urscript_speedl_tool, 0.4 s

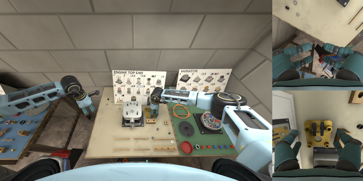R 131 673 329, 0 100 0, 8 0 -100, 97, tips 19 -57 131, 19 56 131, -19 56 131, -19 -57 131. L -286 522 267, 0 100 0, 50 0 -86, 24, tips 19 20 109, 19 -20 109, -19 -20 109, -19 19 109. Base. Head 0 52. Camera 1525, 0 79 62, 100 0 0

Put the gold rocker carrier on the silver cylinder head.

speedl(in_tool([-0.001, 0.000, 0.052, 0.00, 0.00, 0.00]), a=5) # right
rq_move(34) # right
set_thumb([0.000, 0.000, 0.000]) # right
set_index([0.000, 0.000, 0.000]) # right
set_middle([0.000, 0.000, 0.000]) # right
set_ring([0.000, 0.000, 0.000]) # right
speedl(in_tool([0.000, 0.000, 0.000, 0.00, 0.00, 0.00]), a=5) # left
rq_move(199) # left
set_thumb([0.000, 0.000, 0.000]) # left
set_index([0.000, 0.000, 0.000]) # left
set_middle([0.000, 0.000, 0.000]) # left
set_ring([0.000, 0.000, 0.000]) # left
set_base([0.000, 0.000, 0.000])
set_head([0.00, 0.00])
